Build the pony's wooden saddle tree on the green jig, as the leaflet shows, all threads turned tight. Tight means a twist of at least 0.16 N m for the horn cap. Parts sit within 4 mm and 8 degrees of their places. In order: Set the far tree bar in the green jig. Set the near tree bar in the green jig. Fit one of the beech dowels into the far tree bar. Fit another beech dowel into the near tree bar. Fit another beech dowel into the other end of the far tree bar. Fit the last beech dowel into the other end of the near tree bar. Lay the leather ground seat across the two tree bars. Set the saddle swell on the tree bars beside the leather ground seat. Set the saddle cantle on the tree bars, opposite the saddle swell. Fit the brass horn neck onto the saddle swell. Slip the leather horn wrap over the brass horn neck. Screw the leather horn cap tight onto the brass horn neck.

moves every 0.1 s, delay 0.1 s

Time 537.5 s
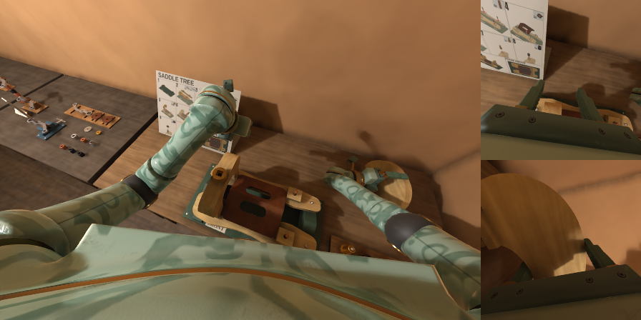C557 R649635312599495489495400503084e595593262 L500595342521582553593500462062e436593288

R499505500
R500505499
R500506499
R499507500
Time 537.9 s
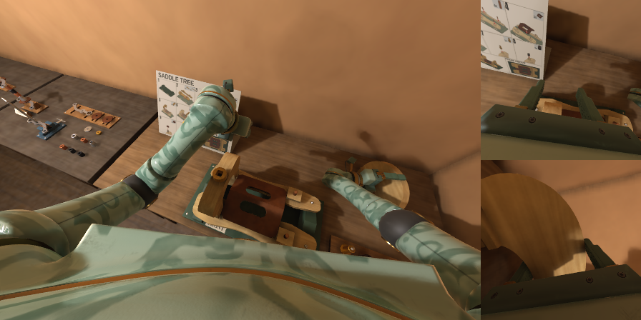C557 R649637313599495489495400502084e593593264 L500595342521582553593500462062e436593288

R499499500500500500500
hold
hold
hold
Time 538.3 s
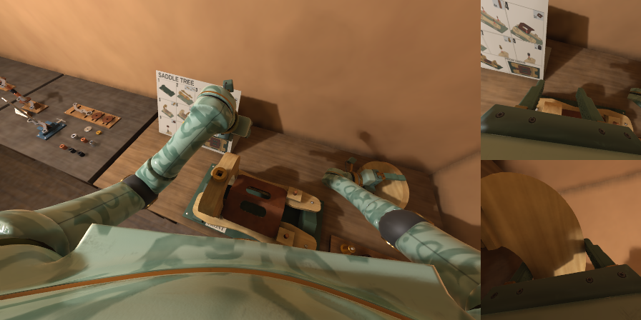C557 R649637312599495489496400502084e592593264 L500595342521582553593500462062e436593288

hold
hold
R500500500499500500526
hold
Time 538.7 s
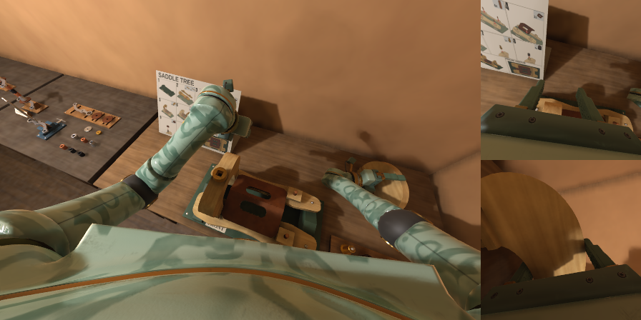C557 R649637312599495489495400502084e592593264 L500595342521582553593500462062e436593288

hold
hold
hold
hold
R490500501
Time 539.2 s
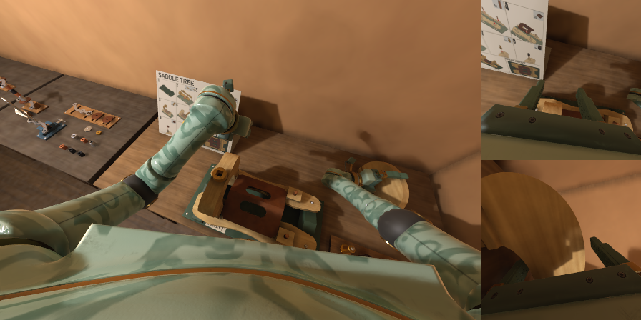C557 R649637313599495489495400503110e592593264 L500595342521582553593500462062e436593288

R480500502
R468501503
R463500503
R463497503
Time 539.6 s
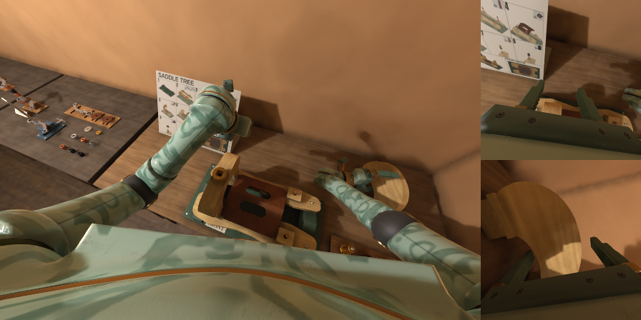C557 R639638314599495489496400503110e589594264 L500595342521582553593500462062e436593288

R469492503
R477485502
R485479501
R494481500
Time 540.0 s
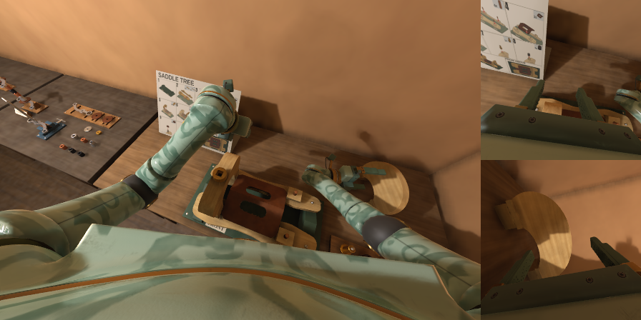C557 R628635315599495489496400503110e585597262 L500595342521582553593500462062e436593288

R499486500
R500492499
R500496500
R500498500
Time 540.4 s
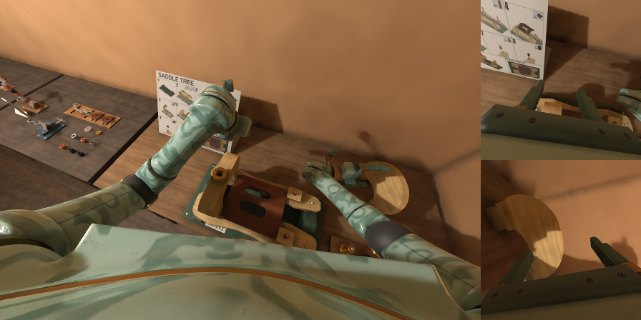C557 R626629315599495489496400503110e587598259 L500595342521582553593500462062e436593288

hold
hold
R501490514506494501500
R501481528513489502500
R500478536520485507500
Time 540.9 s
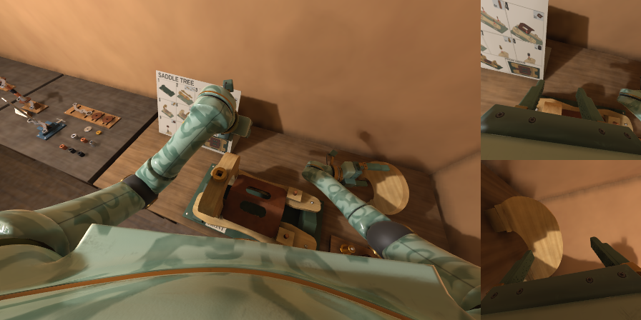C557 R627627317600496491496400500110e588598259 L500595342521582553593500462062e436593288

R496482536523482512500
R492491527523483519500
R489502514521487524500e526491487
R489510503519492528500
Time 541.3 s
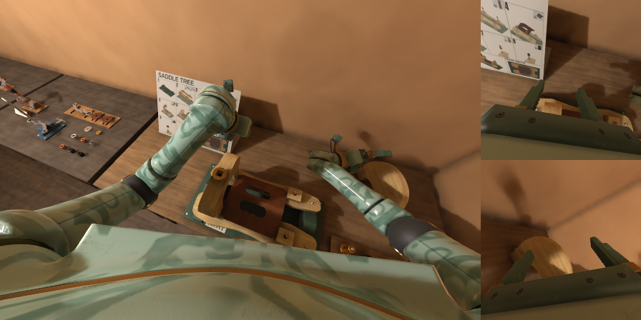C557 R625620331598512515516406470110e597593259 L500595342521582553593500462062e436593288

R490513496517496530500
R492513491516501531500
R495513488515504532500
R498511488514508532500
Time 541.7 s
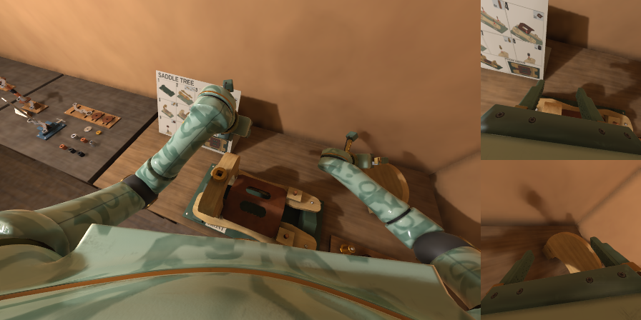C557 R621625330585545529553432450110e606591250 L500595342521582553593500462062e436593288

R501507488514511531500
R503504488513513530500
R505502489513514529500
R506499491512516528500
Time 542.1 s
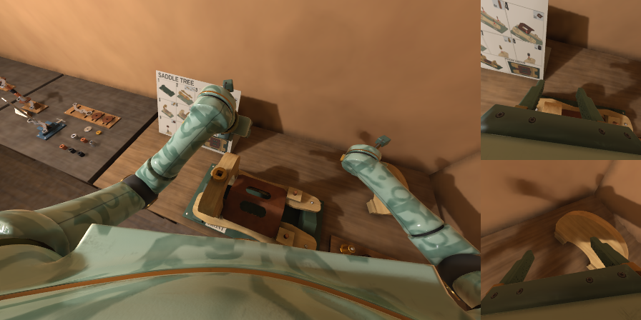C557 R621629325562572531567473431110e612590240 L500595342521582553593500462062e436593288

R508496493511518528500
R508493496511519528500
R509490498510520528460
R509488500509520527460
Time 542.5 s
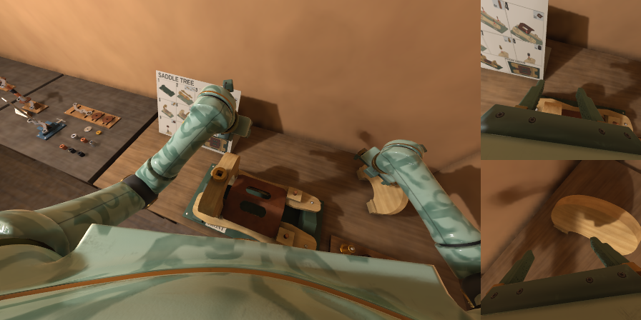C557 R624627323537587533550512414110e616587233 L500595342521582553593500462062e436593288

R509486502509521527460
R508484503508521527486
R508481504507521527500
R508479506507521527500e502497504
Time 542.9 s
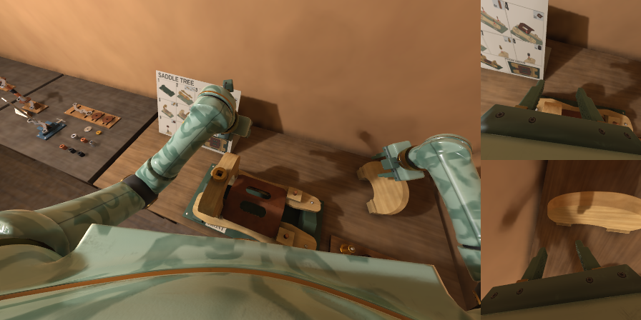C557 R627622323512592538513537408055e617586231 L500595342521582553593500462062e436593288

R509478507506522527500e502497506
R509477507504522527500e504495507
R510476507503522527500
R512477505502523526500
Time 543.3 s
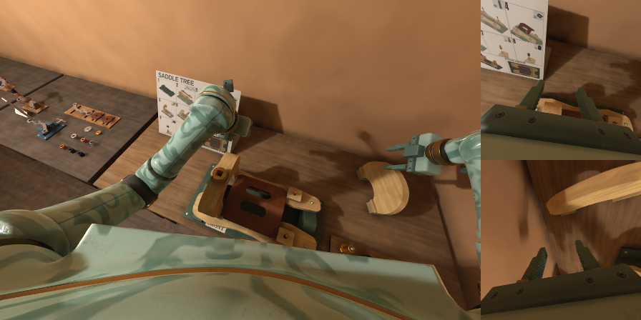C557 R631613326489588546468541415055e619584233 L500595342521582553593500462062e436593288

R513477504500523526500
R514480502498523526500
R516483501497524526500
R517490498495525525500
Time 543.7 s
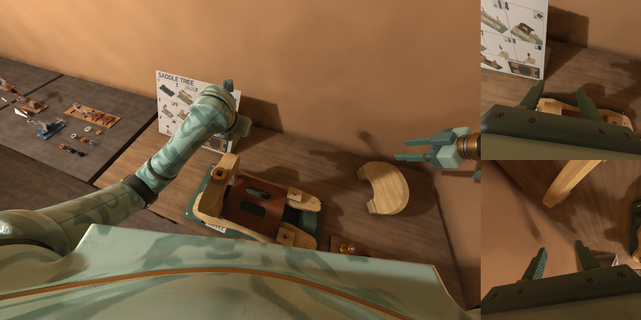C557 R636603328474580553429521433055e622579235 L500595342521582553593500462062e436593288

R517496494493525524500e504494499
R518504490490525522500
R518513486487525521500
R517525481484525518500
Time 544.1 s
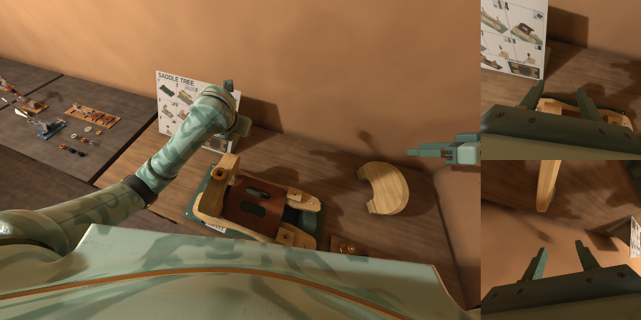C557 R644602326467575557408487463055e625577235 L500595342521582553593500462062e436593288

R515535476482524515500
R512536475483520511500
R508531478485515507500
R504522487491508503500
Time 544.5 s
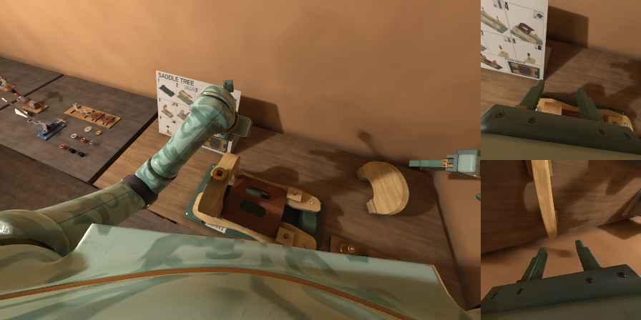C557 R650614317467580550408462501055e626575231 L500595342521582553593500462062e436593288

R501513496
R500507500
hold
hold
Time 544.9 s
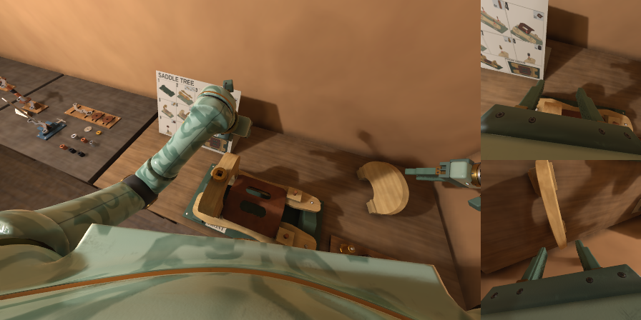C557 R651621314468583546409459511055e625576230 L500595342521582553593500462062e436593288

hold
R493512498500501499500
R488525497
R486530498500501500500
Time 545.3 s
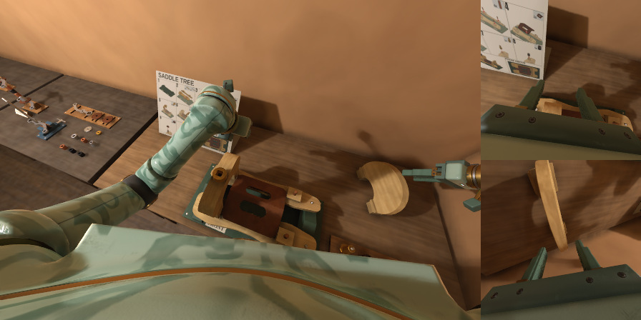C557 R649625313469583546409460512055e625577230 L500595342521582553593500462062e436593288

R487527500e487517501
R490522501
R492516501
R495510500
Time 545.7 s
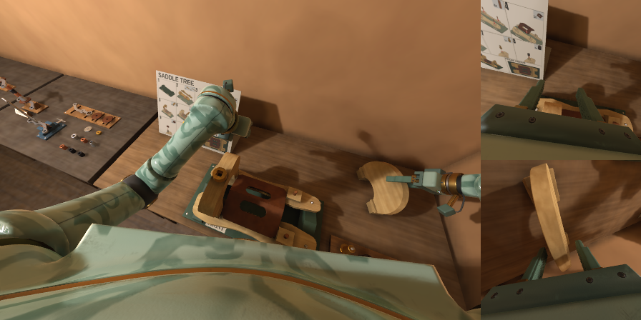C557 R645635314469583546409460512055e620583229 L500595342521582553593500462062e436593288

R497506500
R499502500
hold
R500499499500500500460
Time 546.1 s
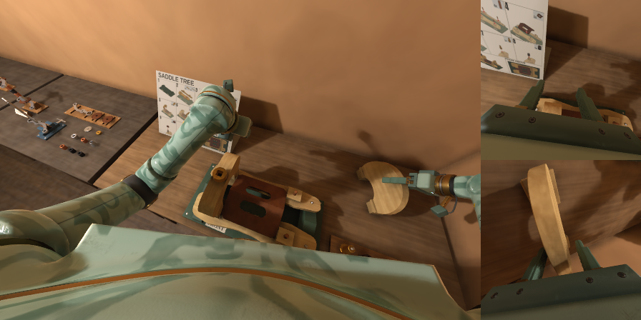C557 R644638314469583546409460512055e619585230 L500595342521582553593500462062e436593288

R500499499500500500460
R500499500500500500460
R500500500500500500480
hold
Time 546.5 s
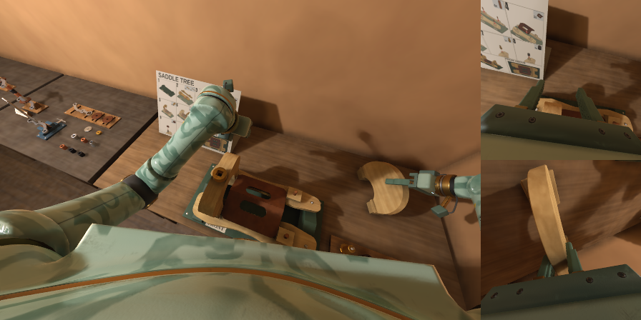C557 R644637314469583546409460512020e619585230 L500595342521582553593500462062e436593288

hold
R500491500
R500480500
R500464500
R500453499500500500500
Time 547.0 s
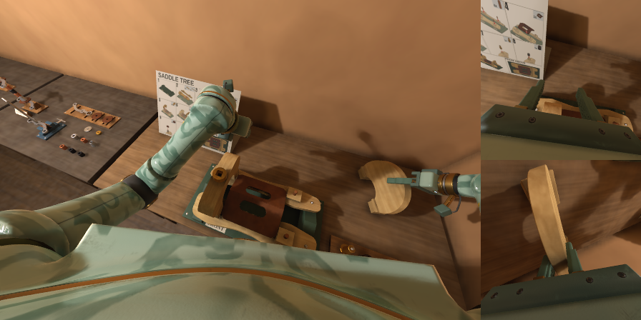C557 R644634314470583546409460512020e620583228 L500595342521582553593500462062e436593288

R500453499
R499462500
R499479500
R500492500
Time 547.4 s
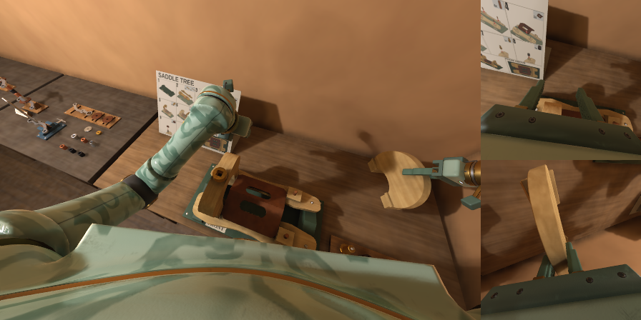C557 R644617314470584546409460513020e626576225 L500595342521582553593500462062e436593288

R500498500
hold
hold
B497504496
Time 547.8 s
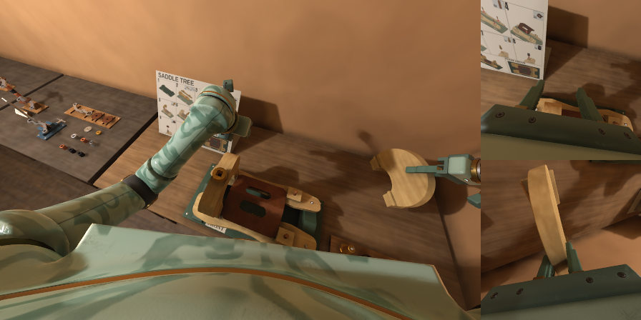C557 R644615314470584546409460512020e626575225 L500595342521582553593500462062e436593288

B493512489
B487521481
B483528474
B479534468
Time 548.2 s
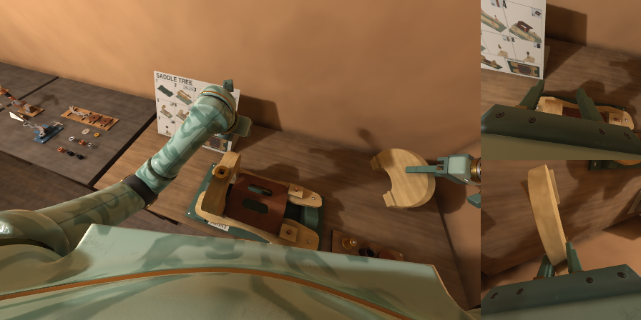C557 R644615314470583546409460512020e627575226 L500595342521582553593500462062e436593288

B476539463
B474542461
B474543461
B475541462
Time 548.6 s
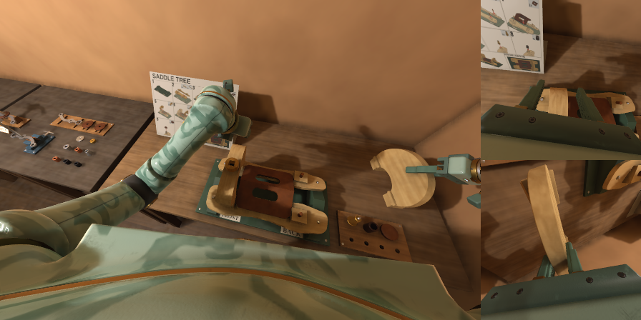C557 R644615314470583546409460512020e628575228 L500595342521582553593500462062e437593288

B477538464
B480533469
B484527475
B488519482
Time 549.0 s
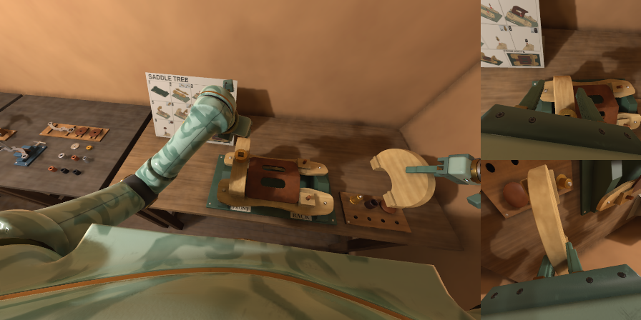C556 R644615314470583546409460512020e628575227 L500595342521582553593500462062e437593289

B493510490
hold
hold
hold
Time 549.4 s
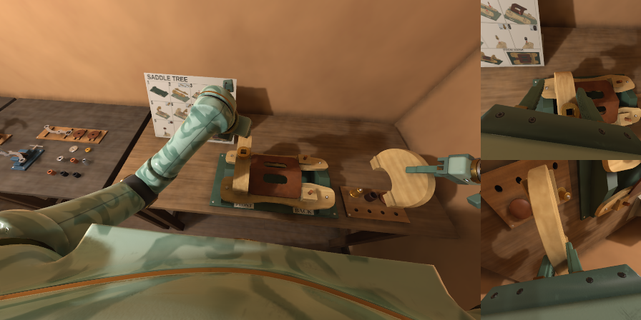C557 R644615314470583546409460512020e626575225 L500595342521582553593500462062e436593288

hold
hold
hold
hold
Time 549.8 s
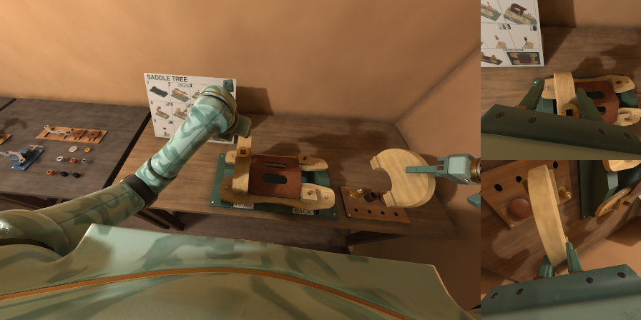C557 R644615314470583546409460512020e626575225 L500595342521582553593500462062e436593288

R492486501
R482472501
R465465502500499500500
R451468504
